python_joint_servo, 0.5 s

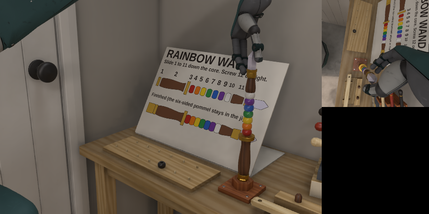R joints 24 50 44 86 -56, 611 -264 299, -51 -32 -80, 68 42 -60, 39, tips 15 19 124, 24 74 126, 7 74 126. Torso joints 632. Camera -128 -325 434, 90 32 -31, 33 -94 0
arm.servo_j([0.415, 0.880, 0.765, 1.495, -0.970])
arm.gripper.move(0.039)
arm.move_thumb(0.015, 0.019, 0.124)
arm.move_index(0.024, 0.074, 0.126)
arm.move_middle(0.007, 0.074, 0.126)
torso.move(0.632)

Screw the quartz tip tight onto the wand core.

arm.servo_j([0.388, 0.696, 1.086, 1.357, -2.095])
arm.move_index(0.024, 0.074, 0.125)
